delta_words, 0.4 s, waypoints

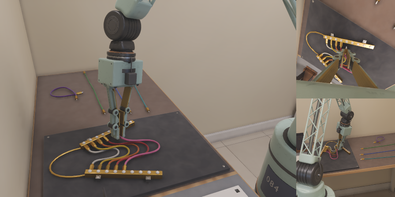R -91 491 659, -5 97 -25, 72 21 66, 10. Base. Camera 547, 1 48 88, 100 -2 0

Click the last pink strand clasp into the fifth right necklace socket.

R left 2 down 5 cw 2 close 10 B500500500
